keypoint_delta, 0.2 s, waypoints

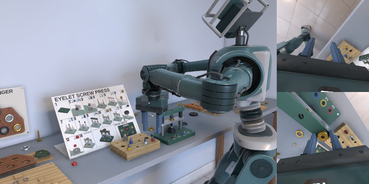R 111 384 1239, 0 100 0, 10 0 -100, 37. L 41 343 885, 0 100 1, -85 0 53, 45. Base. Camera 540, -1 22 98, 100 3 0

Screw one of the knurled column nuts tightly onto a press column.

R500500500475500490526500508 L500500500 B500500500
